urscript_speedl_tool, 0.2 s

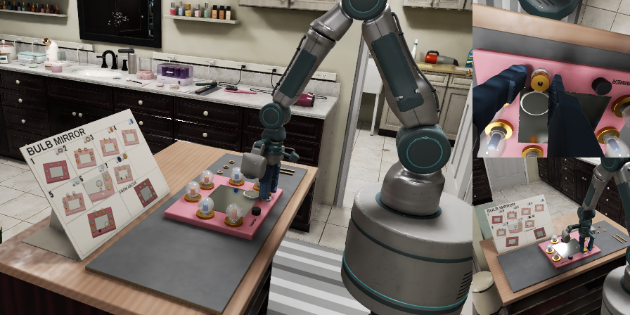R 121 547 1099, -4 100 -6, -48 -7 -87, 36. Base. Camera 609, 2 37 93, 100 -6 0

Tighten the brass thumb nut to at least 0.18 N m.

speedl(in_tool([0.028, -0.007, -0.002, -0.01, 0.14, -2.03]), a=5)
rq_move(153)
set_base([0.000, 0.000, 0.00])
